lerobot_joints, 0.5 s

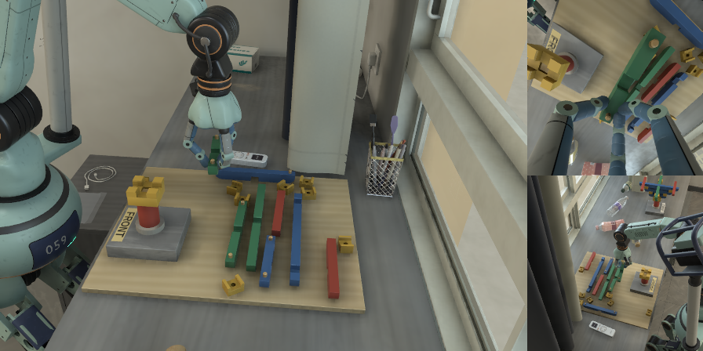R joints -13 6 103 -1 61 -10, 407 96 990, -2 2 -100, 92 40 -1, 11, tips 0 -18 145, 6 10 141, -5 10 141. Torso joints 186. Base. Camera 801 -591 1466, -33 77 -54, 91 41 3
{"j1.pos": -12.6, "j2.pos": 5.8, "j3.pos": 103.4, "j4.pos": -0.9, "j5.pos": 61.4, "j6.pos": -10.5, "grip.pos": 8, "thumb_x.pos": 0.0, "thumb_y.pos": -18.1, "thumb_z.pos": 145.2, "index_x.pos": 5.7, "index_y.pos": 9.5, "index_z.pos": 141.4, "middle_x.pos": -4.7, "middle_y.pos": 9.7, "middle_z.pos": 141.0, "t1.pos": 186.1, "forward.pos": 0.0, "left.pos": 0.0, "turn_left.pos": 0.0}

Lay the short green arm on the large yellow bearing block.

{"j1.pos": -1.2, "j2.pos": -6.4, "j3.pos": 116.9, "j4.pos": 1.3, "j5.pos": 61.2, "j6.pos": -20.4, "grip.pos": 13, "thumb_x.pos": 0.0, "thumb_y.pos": 11.1, "thumb_z.pos": 125.7, "index_x.pos": -17.4, "index_y.pos": -10.6, "index_z.pos": 118.3, "middle_x.pos": 17.3, "middle_y.pos": -10.0, "middle_z.pos": 119.3, "t1.pos": 186.1, "forward.pos": 0.0, "left.pos": 0.0, "turn_left.pos": 0.0}
